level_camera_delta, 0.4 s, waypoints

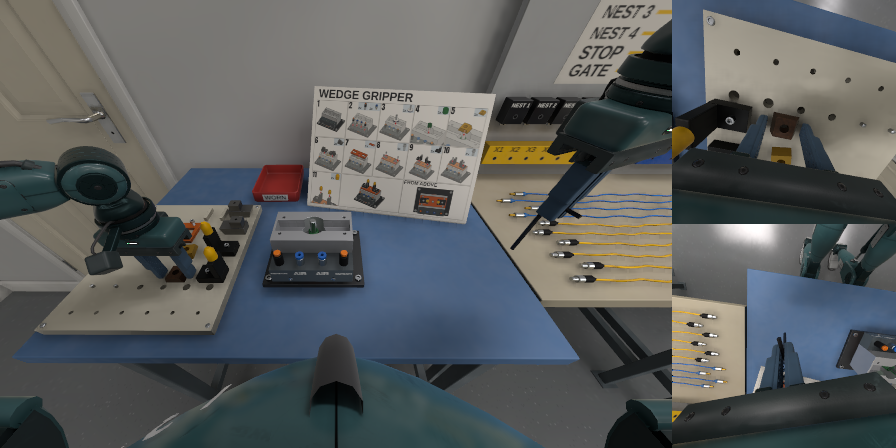R 275 177 219, -1 100 3, -93 0 -36, 4. L -310 360 253, 0 100 0, -100 0 0, 46. Base. Head 0 43. Camera 1245, 0 68 73, 100 0 0

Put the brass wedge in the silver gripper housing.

R500500500500500500496 L499479506500534500497 B500500500
